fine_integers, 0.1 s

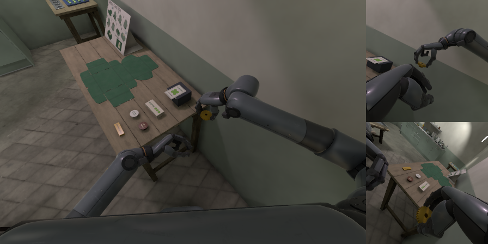R 514 -125 1026, 0 -1 -100, 66 75 0, 41, tips 17 17 124, 26 74 124, 6 75 125, -14 43 56. L 358 -32 1005, -24 -88 -41, -93 32 -15, 11, tips 17 -33 123, 25 -60 124, 6 -60 125, -13 -40 67. Base. Head -3 56. Camera 123 -4 1555, 56 -3 -83, -5 -100 0
51372,-12451,102600,11003,29398,-82,4105,1720,1686,12389,2601,7405,12431,560,7478,12494,-1358,4299,5622,35804,-3238,100495,11480,-17889,9173,1061,1666,-3317,12340,2470,-6022,12445,560,-6033,12460,-1309,-4007,6662,0,0,0,-512,9779

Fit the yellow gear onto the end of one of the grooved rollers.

51280,-12443,102682,11048,29398,-60,2610,1799,3209,12092,2599,6590,12275,560,6750,12333,-1347,4303,5614,35727,-3205,100610,11478,-17898,9186,1048,1676,-3334,12325,2433,-6031,12443,560,-6055,12417,-1328,-4005,6673,-1782,-95,1162,-527,9764
